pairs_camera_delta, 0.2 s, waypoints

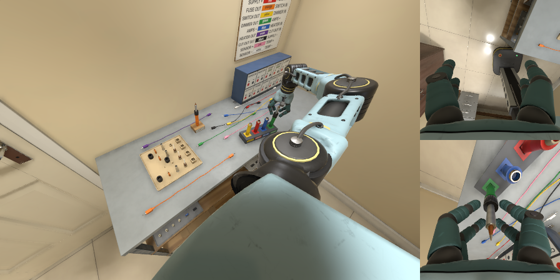R 368 -156 770, 4 58 81, -91 -32 28, 30, tips 19 -23 131, 19 23 131, -19 15 129, -19 -15 129. L -433 248 171, 0 65 76, 62 -60 51, 112, tips 19 66 131, 19 -66 131, -19 -66 131, -19 66 131. Base. Head -52 50. Camera 619, 0 -65 -76

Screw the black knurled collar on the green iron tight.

R: position x=-10 y=-2 z=+0 rotation rx=+0.4 ry=-20.7 rz=-24.4 grip=-1 thumb thumb_x=+0 thumb_y=+0 thumb_z=+0 index index_x=+0 index_y=-1 index_z=+0 middle middle_x=+0 middle_y=+6 middle_z=+2 ring ring_x=+0 ring_y=-6 ring_z=+2 | L: position x=+0 y=+0 z=+0 | base forward=+0 left=+0 turn_left=+0.0 | head pan=+0.1 tilt=+0.0
